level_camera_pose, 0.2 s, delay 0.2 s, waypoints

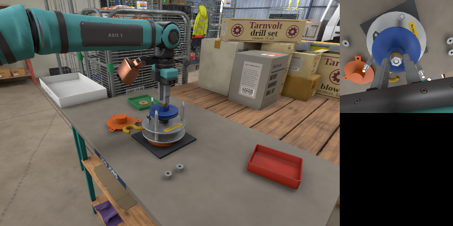R -17 275 693, 0 100 0, 52 1 -85, 27. Base. Camera 454, 1 43 90, 100 -2 0
R496569423500600500552501415027 B500500500

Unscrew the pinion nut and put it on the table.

R496570423500600500473500404027
